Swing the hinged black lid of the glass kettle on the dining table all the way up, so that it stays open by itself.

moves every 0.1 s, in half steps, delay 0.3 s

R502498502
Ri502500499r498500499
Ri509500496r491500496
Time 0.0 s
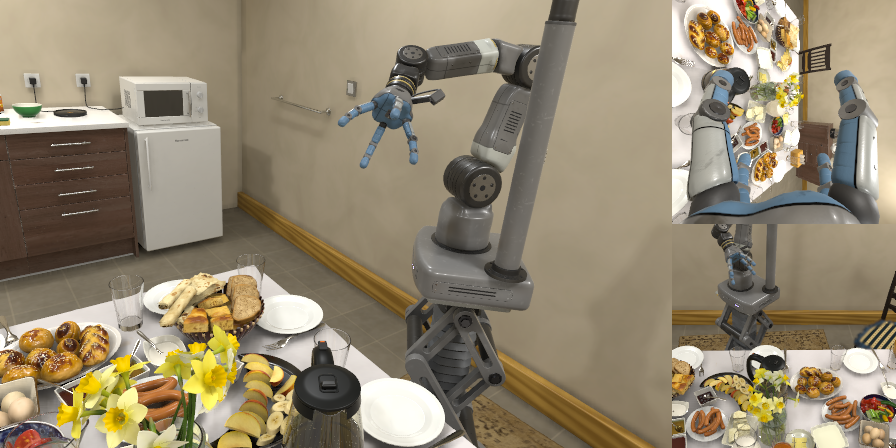C522 R521548468469553421408461510126t500427623i572500623m500572623r428500623e606514529

R503498503i512500494r488500494
Ri520500488r480500488
hold
Ri512500491r488500491
Ri506500495r494500495
hold
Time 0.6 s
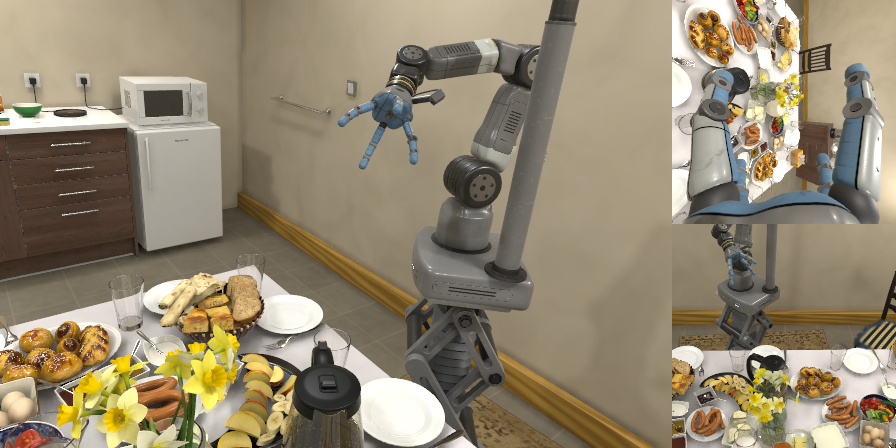C522 R521548469469553421408461510126t500427623i584500618m500572623r416500618e606514529

Rt500501500m500499500
R501504496503496503500t500512500m500488500
R497514486508492506500
R492530473514484509500t500511500m500489500
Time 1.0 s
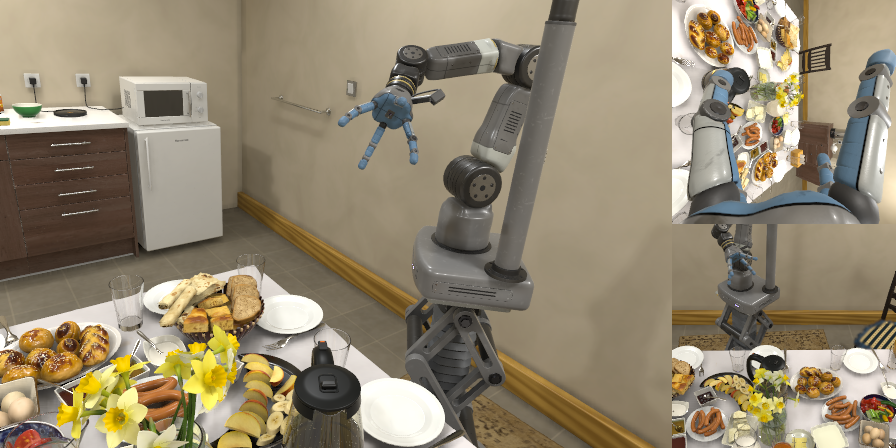C522 R521548469469553421408461510126t500427623i595500610m500572623r405500610e606514529

R489546460524476513500t500507499m500490499
R484556448529472518500t500506500m500490500
R483562444531470520500t500505500m500489500
R485564442531468520500t500506500m500488500
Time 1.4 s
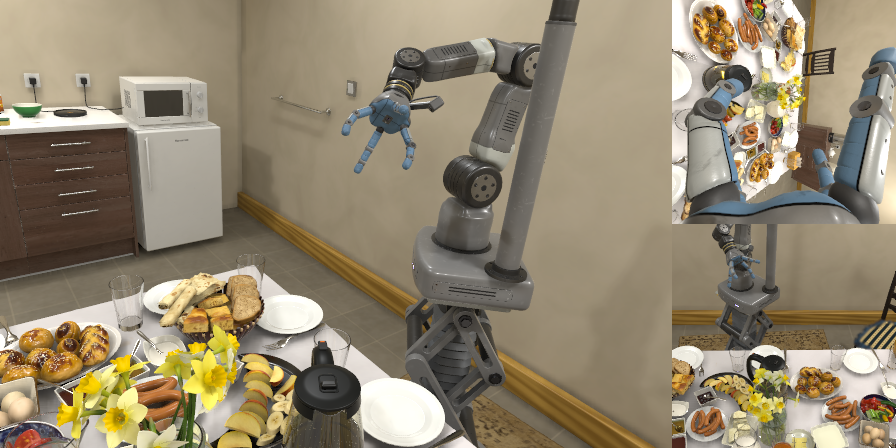C522 R520551465472556422410457502108t500439623i596500609m500561624r404500609e601512529

R485564442531466520500t500507500m500489498
R485564444531468520500t500508500m500489495
R486566446532468522500t500508500m500488491
R488566445532468522500t500508499m500488490
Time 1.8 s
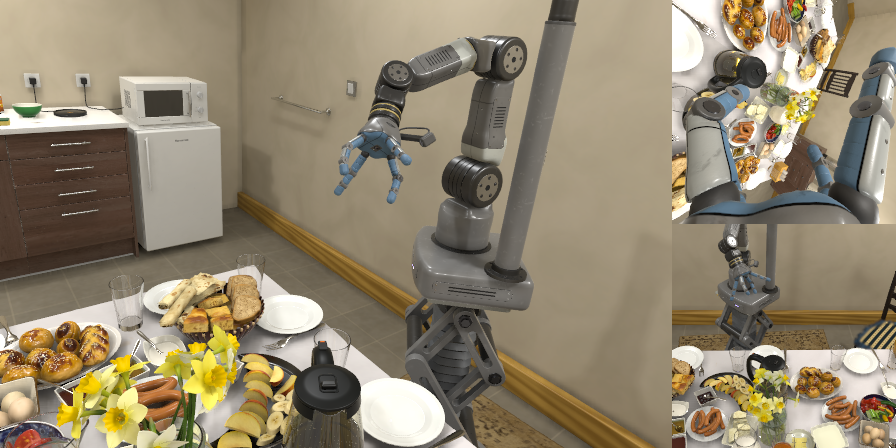C522 R516566453480570431420448470090t500446623i596500609m500549623r404500609e586510525

R488568445531468520500t500507497m500489492
R486568446531468520500t500509494m500496496
R486568448531468520500t500511491m500497498
R488570447531468520500t500512490m500498499
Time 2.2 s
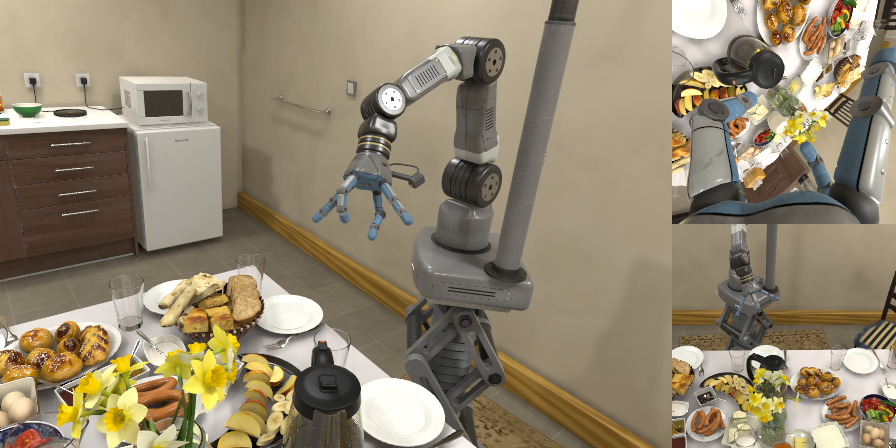C522 R513581440484582446440448439065t500456623i596500609m500534616r404500609e572512513

R488572449532468522500t500510495m500496498
R487572452532468522500t500507500i498500502m500486494r502500502
R487572454529468520500t500496502i500500499m500499500r500500499
R490570457529468520500t500498498
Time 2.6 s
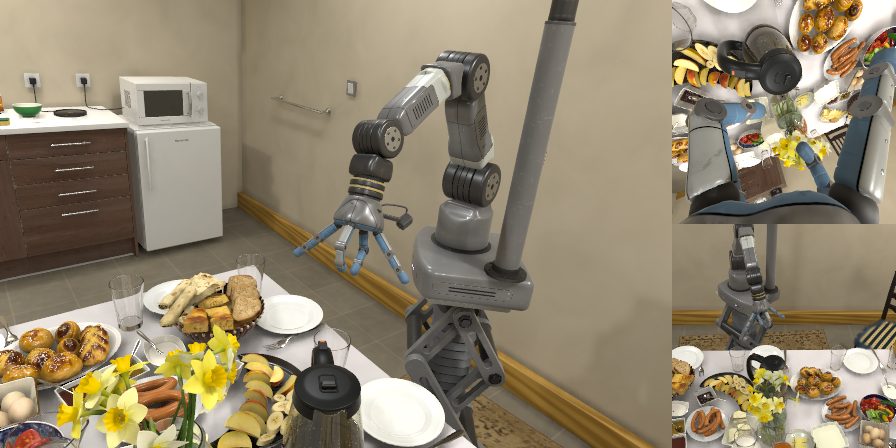C522 R509597428483591463465459416047t500468614i596500609m500528611r404500609e562520497

R492568463527470518500t500499497i501500499m500506503r499500499
R495558470522476515500t500502498
R497546478519482512500t500499500m500499500
R499532486514486509500t500505498i501500499m500489495r499500499
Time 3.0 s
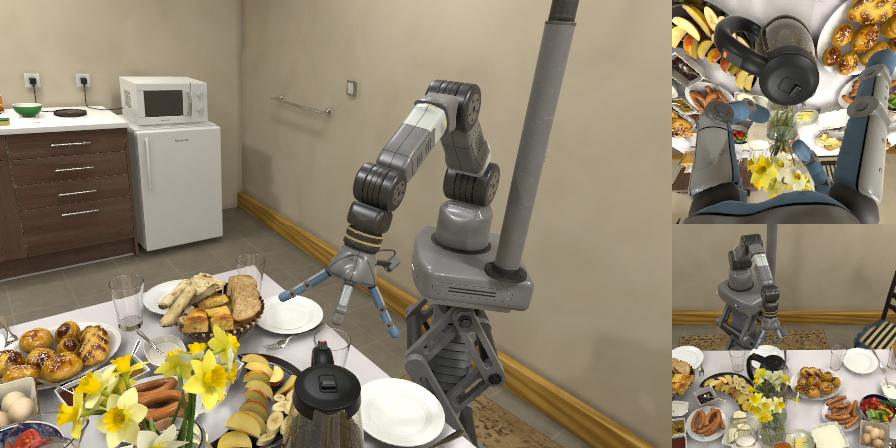C522 R506614417475595480493478403039t500471614i594500610m500523610r406500610e556533482

R501520494508492506500t500502499i503500497m500501500r497500497
R502510498503496503500t500502500m500503501
Rt500499501
hold
